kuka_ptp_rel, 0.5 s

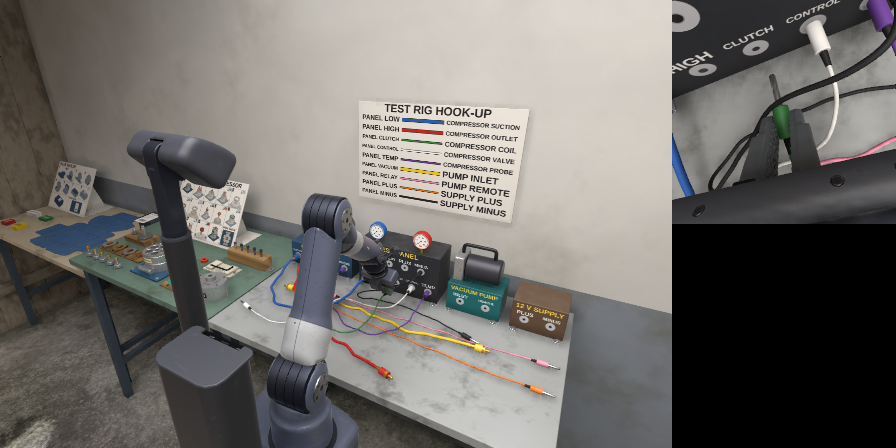R joints -5 32 93 -11 26 19, 595 31 878, 49 -4 -87, -8 -100 0, 13. Torso joints 410. Base. Camera -466 -441 1643, 77 49 -41, 52 -85 -3

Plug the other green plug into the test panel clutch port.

PTP_REL {A1 0.77, A2 2.89, A3 -2.89, A4 4.36, A5 -0.80, A6 -7.51}
GRIP(0.4)
